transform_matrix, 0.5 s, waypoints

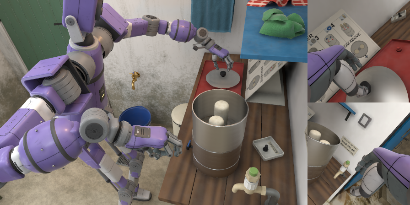R 399 -317 350, 30 8 -95, 92 24 31, 42, tips 15 19 124, 23 75 126, 6 75 126, -10 40 66. L 531 486 92, 22 -9 -97, -90 36 -24, 52, tips 15 -13 124, 24 -81 126, 7 -80 126, -10 -40 66. Base. Camera 538 -721 921, -26 70 -66, 96 25 -12
right matrix: -0.253 0.921 0.296 0.399 0.967 0.240 0.081 -0.317 0.003 0.307 -0.952 0.350; gripper: 0.042; thumb: 0.015 0.019 0.124; index: 0.023 0.075 0.126; middle: 0.006 0.075 0.126; ring: -0.010 0.040 0.066
left matrix: -0.374 -0.900 0.223 0.531 -0.927 0.363 -0.092 0.486 0.002 -0.241 -0.970 0.092; gripper: 0.052; thumb: 0.015 -0.013 0.124; index: 0.024 -0.081 0.126; middle: 0.007 -0.080 0.126; ring: -0.010 -0.040 0.066
base: 0.000 0.000 0.000

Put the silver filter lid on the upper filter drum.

right matrix: -0.253 0.920 0.298 0.399 0.967 0.240 0.081 -0.317 0.003 0.309 -0.951 0.351; thumb: 0.015 0.018 0.124; ring: -0.010 0.040 0.065
left matrix: -0.353 -0.908 0.225 0.532 -0.936 0.344 -0.081 0.502 -0.004 -0.239 -0.971 0.084; gripper: 0.053; thumb: 0.015 -0.012 0.124; ring: -0.010 -0.040 0.065
